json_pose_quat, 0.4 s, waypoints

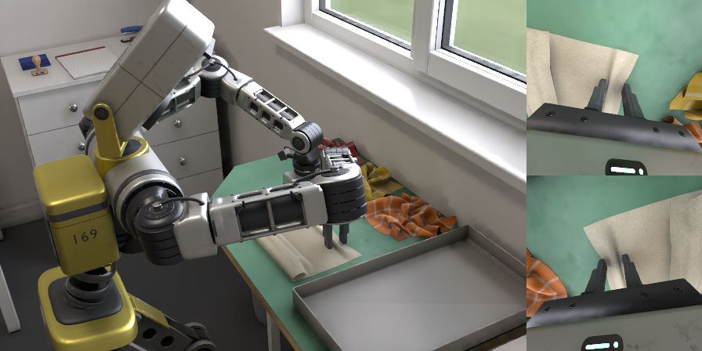R 471 -83 13, 1 0 -100, -100 1 -1, 29. L 472 48 13, 1 0 -100, 100 -1 1, 29. Base. Camera -151 -1078 875, 35 79 -50, 90 -44 -5
{"right": {"position": [0.471, -0.083, 0.013], "rotation": [0.003, -0.704, 0.710, -0.002], "gripper": 0.029}, "left": {"position": [0.472, 0.048, 0.013], "rotation": [0.003, 0.710, 0.704, 0.001], "gripper": 0.029}, "base": [0.000, 0.000, 0.000]}

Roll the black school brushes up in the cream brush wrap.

{"right": {"position": [0.464, -0.084, 0.010], "rotation": [-0.003, -0.704, 0.710, 0.000], "gripper": 0.017}, "left": {"position": [0.466, 0.049, 0.011], "rotation": [0.001, 0.711, 0.703, 0.000], "gripper": 0.017}}
